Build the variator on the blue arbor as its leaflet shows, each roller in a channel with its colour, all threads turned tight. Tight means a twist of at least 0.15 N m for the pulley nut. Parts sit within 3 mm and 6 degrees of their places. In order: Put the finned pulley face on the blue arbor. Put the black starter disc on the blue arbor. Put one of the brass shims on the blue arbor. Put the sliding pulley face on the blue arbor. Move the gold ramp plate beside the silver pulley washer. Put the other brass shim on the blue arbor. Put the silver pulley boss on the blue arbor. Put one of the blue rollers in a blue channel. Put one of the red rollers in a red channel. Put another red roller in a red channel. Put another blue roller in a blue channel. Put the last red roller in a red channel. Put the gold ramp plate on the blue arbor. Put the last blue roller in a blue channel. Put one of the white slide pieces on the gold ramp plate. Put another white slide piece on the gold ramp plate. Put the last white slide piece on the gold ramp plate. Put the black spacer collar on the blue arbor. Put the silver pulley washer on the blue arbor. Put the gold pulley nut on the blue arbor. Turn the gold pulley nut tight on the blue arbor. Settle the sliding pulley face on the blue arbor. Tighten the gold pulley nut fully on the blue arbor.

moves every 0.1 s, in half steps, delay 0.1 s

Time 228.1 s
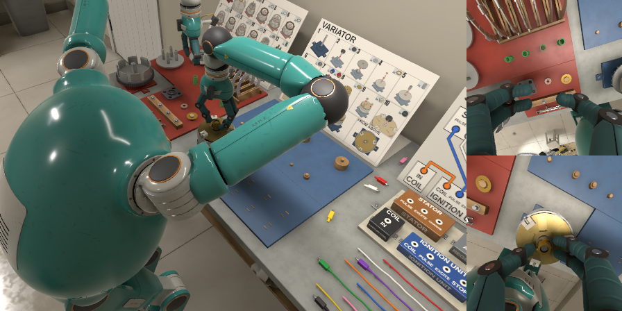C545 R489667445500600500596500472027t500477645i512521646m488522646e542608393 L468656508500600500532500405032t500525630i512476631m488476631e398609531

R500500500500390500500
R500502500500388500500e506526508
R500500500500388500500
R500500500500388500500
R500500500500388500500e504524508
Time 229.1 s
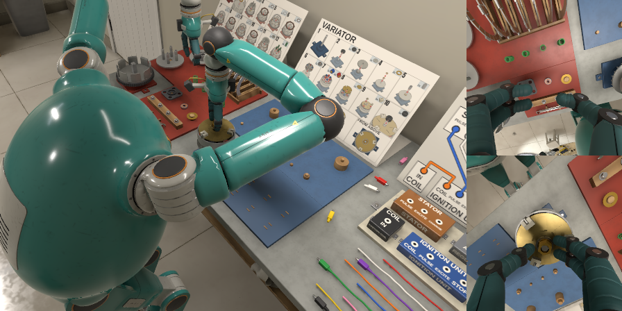C545 R489667445500600499479501598027t500477645i512521646m488522646e544623397 L468656508500600500532500405032t500525630i512476631m488476631e398609531

R500500500500434500500
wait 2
R500500500500500500500
hold
Rt500504500i500496500m500497500
Rm500491500
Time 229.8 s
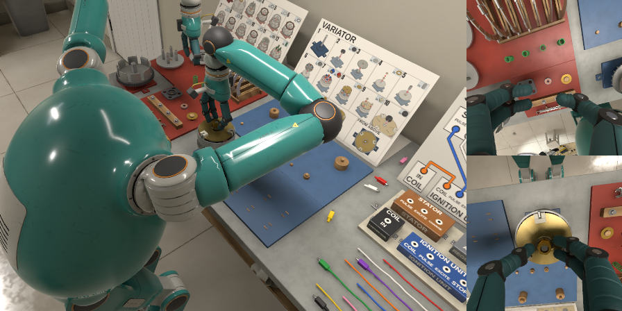C545 R489667445500600499443500582027t500477645i512521646m488522646e544625398 L468656508500600500532500405032t500525630i512476631m488476631e398609531

Rt500504500i500495500m500494500
Rt500504500i500495500
Rt500504500i500495500m500497500
Rt500504500
Rt500502499i500499499m500499500
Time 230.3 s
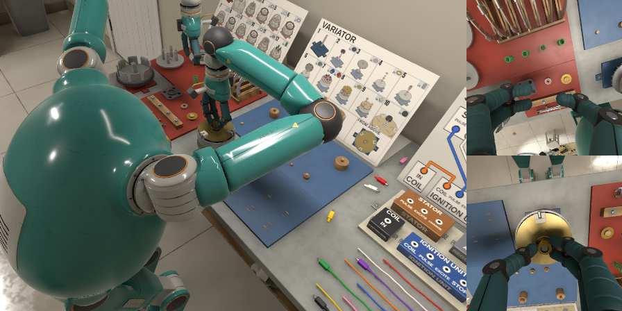C545 R490667445500600499443500582015t500483646i512515647m488514646e544625398 L468656508500600500532500405032t500525630i512476631m488476631e398609531

Rt500505498i500497499m500498499
R498500499500508500500m500498499
R498500499500544500500
R500500500500582500500t500504499
R499500502500600500500t500505499i500497499m500498500
R499500502500604500500t500506498i500496499m500497499e499474491
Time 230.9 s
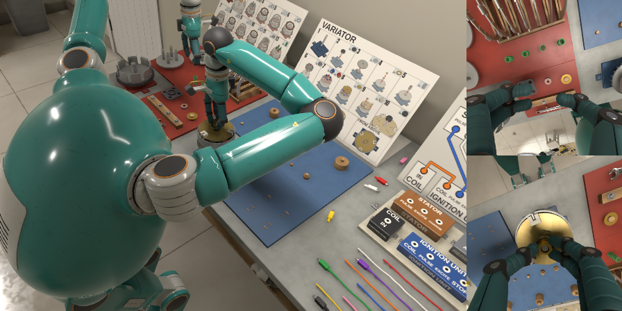C545 R490667445500600499471500596013t500483645i512514646m488513646e544624398 L468656508500600500532500405032t500525630i512476631m488476631e398609531

R499500502500606500500
R499500502500606500500t500507497m500497499
R499500502500606500500t500508497i500495498m500497499e496472492
R499500502500606500500m500496499
R500500500500606500500t500508497
